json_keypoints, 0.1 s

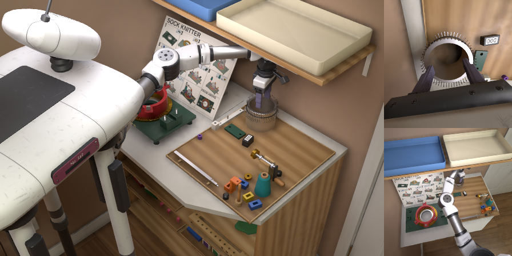R 851 -246 121, 0 0 -100, -100 -1 0, 64. Base. Camera -428 -785 1179, 62 42 -66, 55 -84 -2
{"arm": {"points": [851.4, -246.1, 241.5, 893.0, -246.0, 121.4, 809.3, -246.7, 121.6]}, "base": [0.0, 0.0, 0.000]}

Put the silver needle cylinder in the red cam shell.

{"arm": {"points": [851.6, -244.6, 231.5, 893.2, -244.6, 111.4, 809.5, -245.4, 111.6]}}
